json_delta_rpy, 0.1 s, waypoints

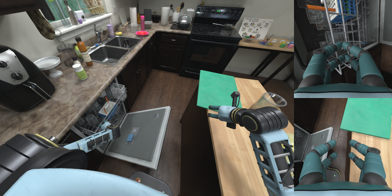R 511 -200 437, 63 13 -76, 20 -98 0, 30, tips 19 -23 131, 19 23 131, -19 23 131, -19 -23 131. L 349 476 117, 22 77 -59, -17 -57 -81, 0, tips 19 5 131, 19 -8 131, -19 -1 128, -19 11 132. Base. Head 20 49. Camera 126 27 863, 62 23 -75, 34 -94 0

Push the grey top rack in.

{"right": {"position": {"x": -0.2, "y": -0.2, "z": -0.1}, "rotation": {"roll": -0.1, "pitch": 0.3, "yaw": -0.1}, "thumb": {"thumb_x": 0.0, "thumb_y": -0.1, "thumb_z": 0.0}, "index": {"index_x": 0.0, "index_y": 0.1, "index_z": -0.1}, "middle": {"middle_x": 0.0, "middle_y": 0.1, "middle_z": -0.1}, "ring": {"ring_x": 0.0, "ring_y": -0.1, "ring_z": -0.1}}, "left": {"position": {"x": 1.5, "y": 53.8, "z": 0.0}, "rotation": {"roll": 4.3, "pitch": -1.3, "yaw": -1.1}, "thumb": {"thumb_x": 0.0, "thumb_y": -3.9, "thumb_z": -1.0}, "index": {"index_x": 0.0, "index_y": 4.7, "index_z": -1.8}, "middle": {"middle_x": 0.0, "middle_y": -0.6, "middle_z": 0.4}, "ring": {"ring_x": 0.0, "ring_y": -6.3, "ring_z": -2.8}}, "base": {"forward": -0.1, "left": -0.1, "turn_left": 0.0}, "head": {"pan": -0.1, "tilt": 0.0}}
